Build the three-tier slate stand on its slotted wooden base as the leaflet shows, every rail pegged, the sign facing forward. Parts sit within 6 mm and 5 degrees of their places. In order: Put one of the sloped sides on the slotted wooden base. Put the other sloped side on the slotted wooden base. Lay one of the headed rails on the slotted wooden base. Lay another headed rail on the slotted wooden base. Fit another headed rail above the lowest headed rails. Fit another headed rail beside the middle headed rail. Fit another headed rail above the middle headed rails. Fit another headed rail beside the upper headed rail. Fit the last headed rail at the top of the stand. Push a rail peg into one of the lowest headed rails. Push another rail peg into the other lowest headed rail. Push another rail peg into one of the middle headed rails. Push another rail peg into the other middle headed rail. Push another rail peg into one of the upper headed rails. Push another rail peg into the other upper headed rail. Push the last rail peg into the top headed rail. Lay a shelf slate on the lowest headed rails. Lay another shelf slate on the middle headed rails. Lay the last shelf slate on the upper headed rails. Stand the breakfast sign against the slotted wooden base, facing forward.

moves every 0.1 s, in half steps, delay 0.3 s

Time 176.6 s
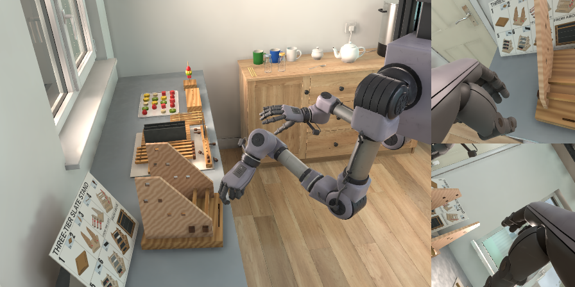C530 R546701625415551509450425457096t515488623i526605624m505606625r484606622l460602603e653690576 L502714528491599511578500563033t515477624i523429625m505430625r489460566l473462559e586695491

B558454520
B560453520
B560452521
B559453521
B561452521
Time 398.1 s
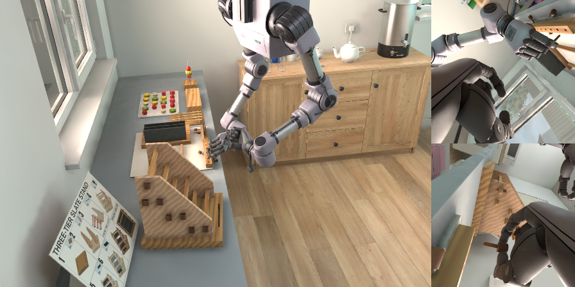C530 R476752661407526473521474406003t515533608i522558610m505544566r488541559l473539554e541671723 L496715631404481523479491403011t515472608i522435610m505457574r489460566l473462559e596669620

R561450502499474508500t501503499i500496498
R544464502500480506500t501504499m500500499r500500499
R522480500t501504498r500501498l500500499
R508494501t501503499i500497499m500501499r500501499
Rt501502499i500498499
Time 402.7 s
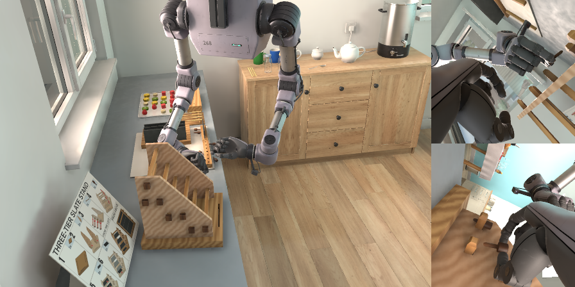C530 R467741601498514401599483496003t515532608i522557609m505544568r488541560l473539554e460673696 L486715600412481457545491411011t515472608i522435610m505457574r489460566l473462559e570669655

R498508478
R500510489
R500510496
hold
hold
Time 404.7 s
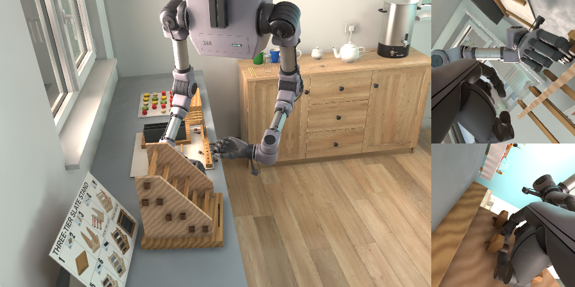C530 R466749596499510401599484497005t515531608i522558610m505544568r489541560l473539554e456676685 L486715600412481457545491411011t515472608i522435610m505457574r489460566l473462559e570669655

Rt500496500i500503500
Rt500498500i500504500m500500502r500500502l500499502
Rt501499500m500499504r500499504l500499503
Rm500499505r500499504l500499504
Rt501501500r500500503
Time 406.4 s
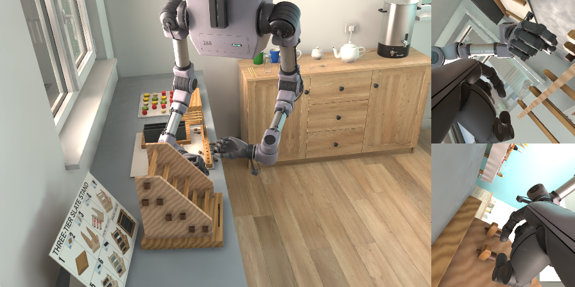C530 R466748607500512401599487499009t516529608i522563610m505543574r489540566l473538559e456674694 L486715600412481457545491411011t515472608i522435610m505457574r489460566l473462559e570669655

R480502557514480525500
R479502556514480525500
R480502557515480523500
R482502553513480522500
R485502546512484520500
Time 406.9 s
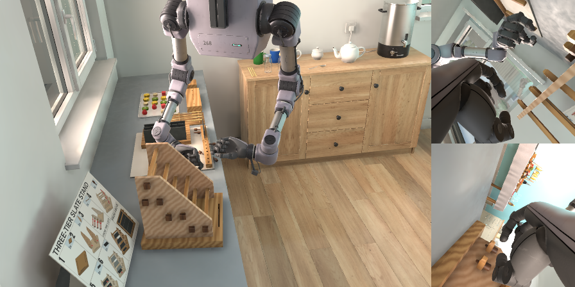C530 R461749622513523404599506515009t516529608i522563610m505543574r489540566l473538559e453667708 L486715600412481457545491411011t515472608i522435610m505457574r489460566l473462559e570669655

R489502530508490514500
hold
R499500502
R503500499500500500500
R502500501
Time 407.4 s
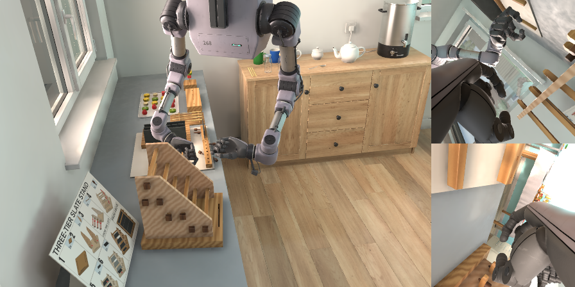C530 R456750636523539411591523533009t516529608i522563610m505543574r489540566l473538559e450662716 L486715600412481457545491411011t515472608i522435610m505457574r489460566l473462559e570669655

R500500500
B498502499
B493507495
B485514489
B477521482
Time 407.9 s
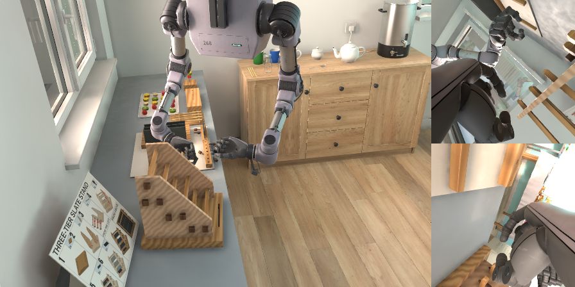C530 R456750637523539411591523534009t516529608i522563610m505543574r489540566l473538559e450662716 L486715600412481457545491411011t515472608i522435610m505457574r489460566l473462559e570669655

B470528477
B464535472
B458540468
B455543466
B452546463
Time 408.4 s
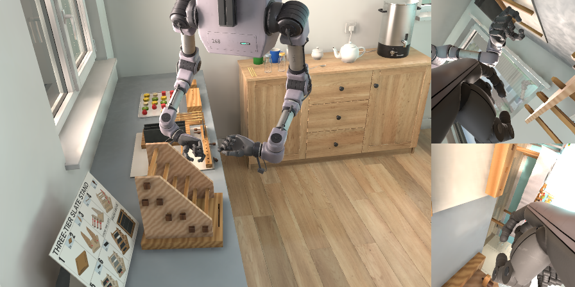C530 R465750642520539410592523531009t516529608i522563610m505543574r489540566l473538559e464662724 L493715605410481460542491410011t515472608i522435610m505457574r489460566l473462559e582669657

B452548462
B451549462
B452546464
B454544465
B458541467
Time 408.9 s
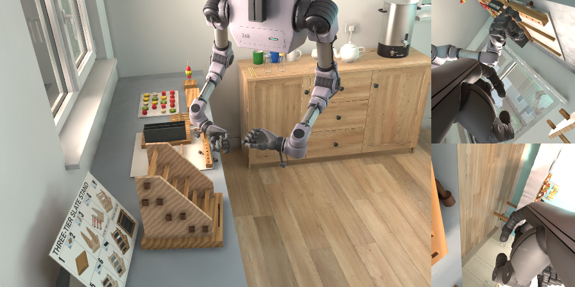C530 R498750660507539408596523517009t516529608i522563610m505543574r489540566l473538559e506662740 L520715619406481473529491405011t515472608i522435610m505457574r489460566l473462559e614669659

B463537471
B468531475
B474524480
B482516487
B490508493
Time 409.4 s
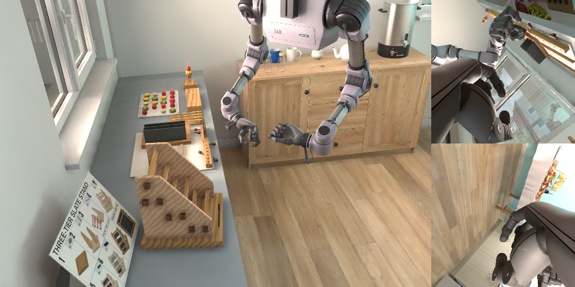C530 R531750672496539408597523505009t516529608i522563610m505543574r489540566l473538559e548662750 L548715629403481485517491402011t515472608i522435610m505457574r489460566l473462559e645669656

hold
hold
hold
hold
hold
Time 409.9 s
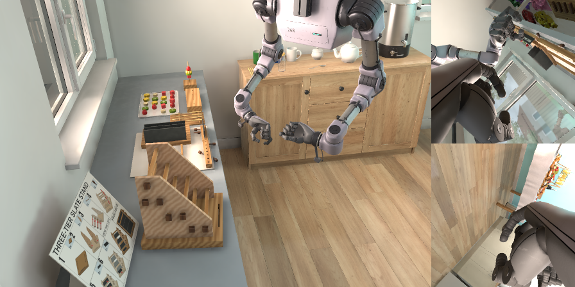C530 R542750676491539408597523501009t516529608i522563610m505543574r489540566l473538559e563662753 L557715631402481490512491401011t515472608i522435610m505457574r489460566l473462559e655669655

hold
R494500517508492507500t500499500i500501499
R486502535517486513500
R480502546520482516500i500501500
R478502545521478519500
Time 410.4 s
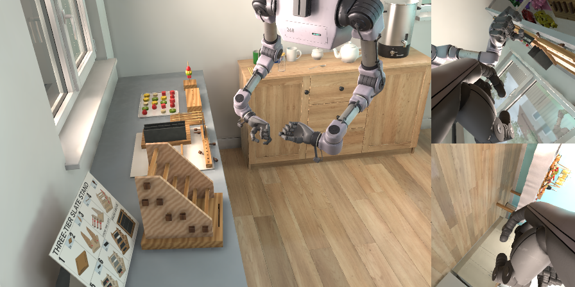C530 R542750676492539408597523501009t516529608i522563610m505543574r489540566l473538559e563662753 L557715631402481489512491401011t515472608i522435610m505457574r489460566l473462559e655669655

R477502543523478519500
R475502542524478520500
R474504541524478520500
R472504539523478519500
R471502536523478519500
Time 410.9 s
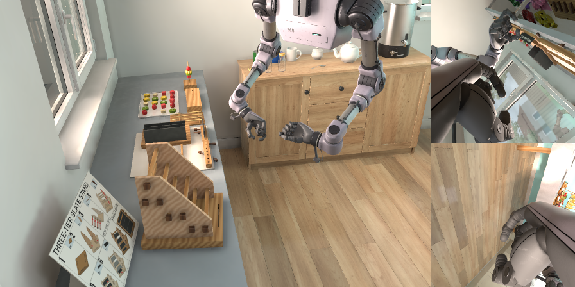C530 R538751686499552415592534520010t515529608i522564610m505543574r489540566l473538559e561658758 L557715631402481490512491401011t515472608i522435610m505457574r489460566l473462559e655669655

R470502534523480519500
R470504529524480520500
R468504528524478520500
R467504526524478520500
R465504525523480519500
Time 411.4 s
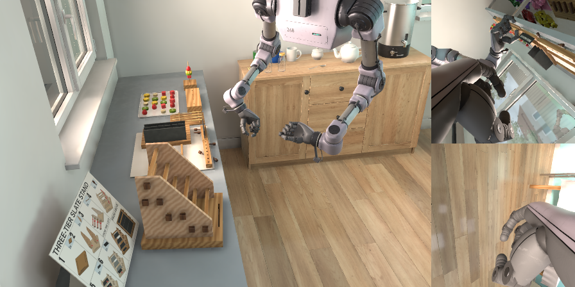C530 R530752698504571429576543548010t515529608i522564610m505543574r489540566l473538559e561658758 L557715631402481490512491401011t515472608i522435610m505457574r489460566l473462559e655669655

R464504522524478520500
R462504520524478520500
R464504516523478519500
R461504517523478519500
R458506514524478520500
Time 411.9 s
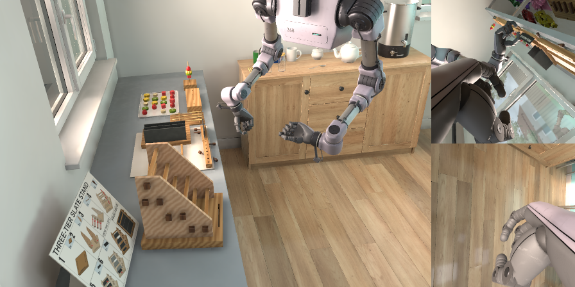C530 R520754706503585447556542571010t515529608i522564610m505543574r489540566l473538559e564662753 L557715632402481489512491401011t515472608i522435610m505457574r489460566l473462559e655669655

R457506511524480520500
R456506509524478522500
R456506509524478522500
R455506504523478519500
R454506504523478519500
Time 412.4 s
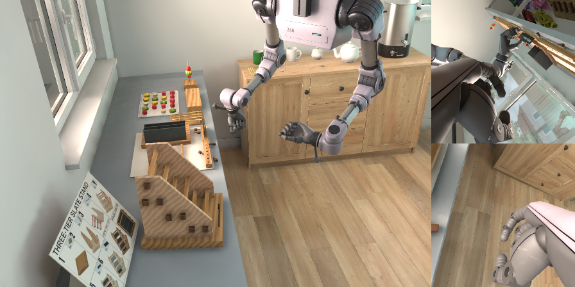C530 R510755710497593464536535587010t515529608i522564610m505543574r489540566l473538559e566667743 L557715631402481489512491401011t515472608i522435610m505457574r489460566l473462559e655669655

R451506500524478520500
R451506500524480520500
R456506498521482519500
R462504498516484515500
R477504498509490510500
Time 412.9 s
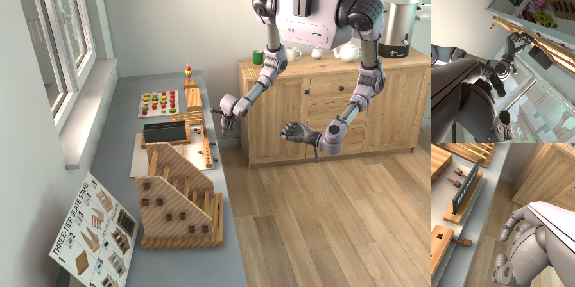C530 R496757713483597485509517598010t515529608i522564610m505543574r489540566l473538559e565672733 L557715631402481489512491401011t515472608i522435610m505457574r489460566l473462559e655669655

hold
hold
R502500501500500500500
R499504502
R496522505500508500500
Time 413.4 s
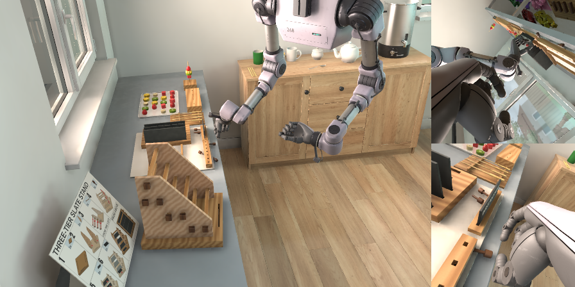C530 R488758713474596494497506600010t515529608i522564610m505543574r489540566l473538559e563674728 L557715631402481489512491401011t515472608i522435610m505457574r489460566l473462559e655669655

R491542507500516500500
R486552503500516500500
R486554503501510498500
R490542503
R493526502
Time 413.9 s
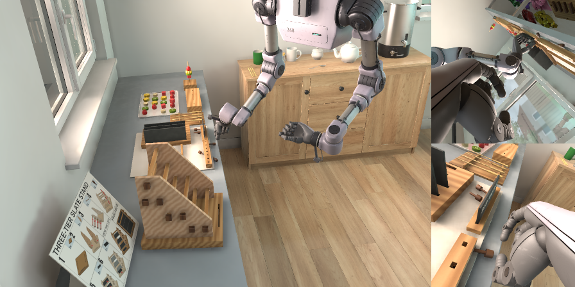C530 R487761714473596495501505600010t515529608i522564610m505543574r489540566l473538559e560675726 L557715632402481489512491401011t515472608i522435610m505457574r489460566l473462559e655669655

R497512501
hold
hold
hold
R499502497t500504500i500496500 L511480498503502508500
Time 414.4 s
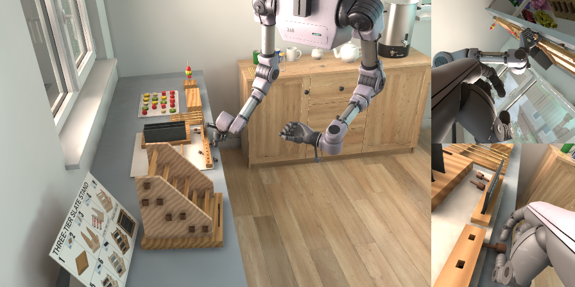C530 R485772714474596497507505600010t515529608i522564610m505543574r489540566l473538559e554677720 L557715631402481489512491401011t515472608i522435610m505457574r489460566l473462559e655669655

R497504497t500505500i500495500 L525458497508504514500
Ri500495500 L531450497509506516500
Rt500503500i500495500 L527458497507506515500
R498500499i500495500 L516474498
Rt500499500i500498499
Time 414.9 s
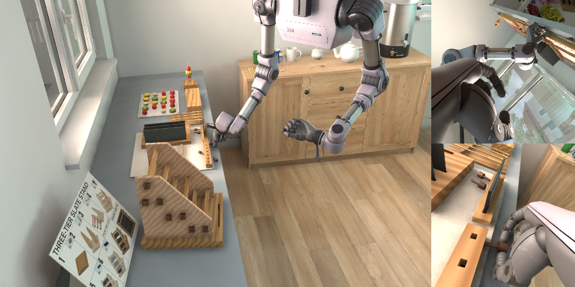C530 R484772714474596497507505600005t515532608i522561610m505543574r489540566l473538559e553677719 L560709631403476491511495401011t515472608i522435610m505457574r489460566l473462559e658668654

Rt501502498i500497497m500500498r500500498l500500498
R500500500t501503498i500497497m500500497r500500497
Rt501506498i500495498m500500497l500500497
Rm500500497r500500497
Rm500500497r500500497l500500498
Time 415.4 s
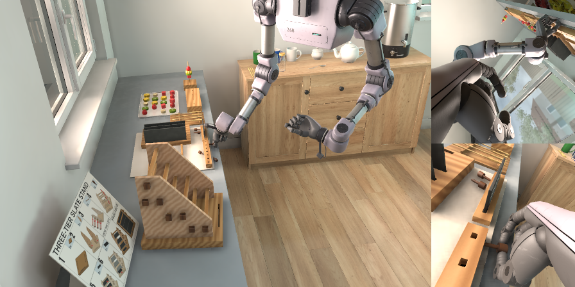C530 R484772714474597497507505600003t515532608i522558609m505543573r489540565l473538558e553677719 L563705631405471492509498400011t515472608i522435610m505457574r489460566l473462559e662667652

Rm500500497l500500498
Rm500500497r500500497l500500498
R500498500
R500490500m500500497r500501497l500501498
R500480500
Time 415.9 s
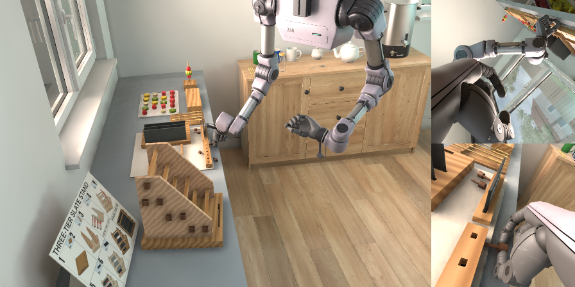C530 R484772714474597497507505600002t515533608i522557609m505543568r489540560l473538555e553677719 L563705631405471492509498400011t515472608i522435610m505457574r489460566l473462559e662667652

R500474500
R502470501m500501498r500501499l500501498
R504462501
R514456503494502498500
R540476502485506490500m500501499r500501499l500501499
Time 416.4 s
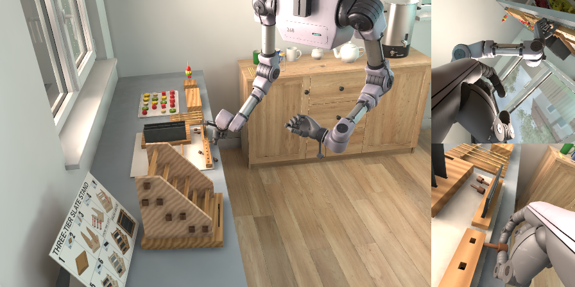C530 R484768714474596497507505600002t515533608i522557609m505543565r488541557l473539553e555676721 L563705631405471492509498400011t515472608i522435610m505457574r489460566l473462559e662667652

R566500502477510483500
R578516498471512480500
R578518493469512480500
R577516489469512480500
R575512484469512480500
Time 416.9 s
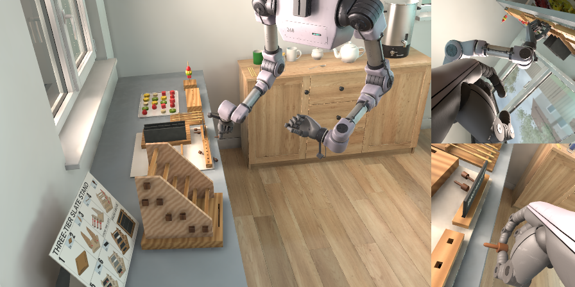C530 R494762714482597486513516598003t515533608i522557609m505545563r488543556l472540551e561674730 L563705631405471492509498400011t515472608i522435610m505457574r489460566l473462559e662667652

R574512479469514480500
R571510478469516480500
R566506474469516482500
R565502469469516482500
R564500467469516482500
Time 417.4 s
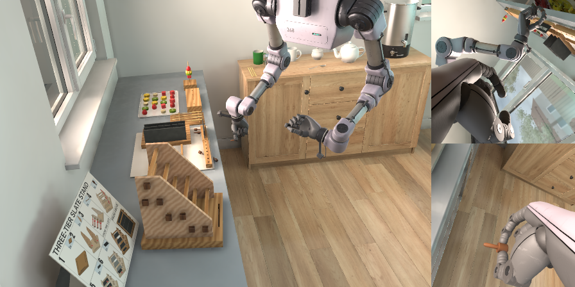C530 R515766709495592461529539588003t515533608i522557609m505545563r488543556l472540551e570669738 L563705631405471492509498400011t515472608i522435610m505457574r489460566l473462559e662667652

R561498463469516482500
R557496462470518482500
R554494461470520482500
R548490458470520484500
R546486458470520484500
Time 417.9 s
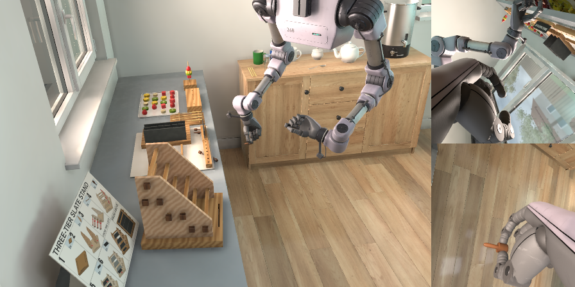C530 R532765699501578437549554568003t515533608i522557609m505545563r488543556l472540551e575664744 L563705631405471492509498400011t515472608i522435610m505457574r489460566l473462559e662667652

R542484458472520483500
R538482457472522483500
R534480457472524485500
R530478456473524486500
R525476458474524484500
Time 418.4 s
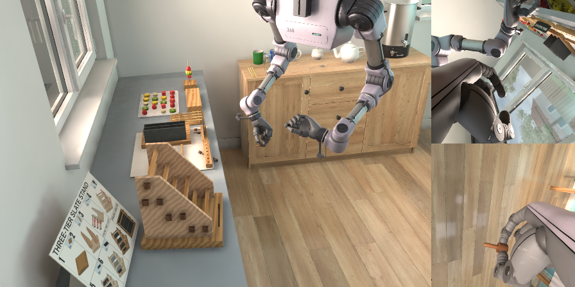C530 R544762689499561421566560545003t515533608i522557609m505545563r488543556l472540551e579661747 L563705631405471492509498400011t515472608i522435610m505457574r489460566l473462559e662667652

R522474459474524484500
R518470460476526484500
R515470461476526484500
R511468461476526484500
R507468466476526484500
